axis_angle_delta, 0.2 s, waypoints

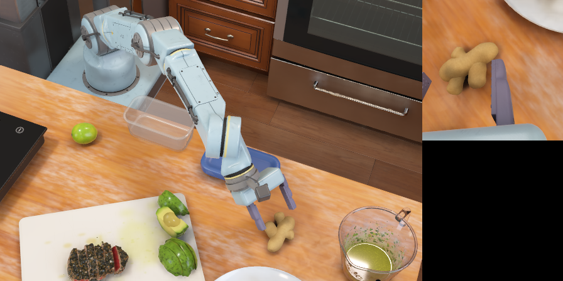R 676 -500 66, 60 -34 -72, -49 -87 1, 72. Camera 837 -1274 1244, -22 61 -77, 93 37 3

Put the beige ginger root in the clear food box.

position: 0.0 0.0 -0.1; rotation: 0.45 -0.88 -0.12 0.3
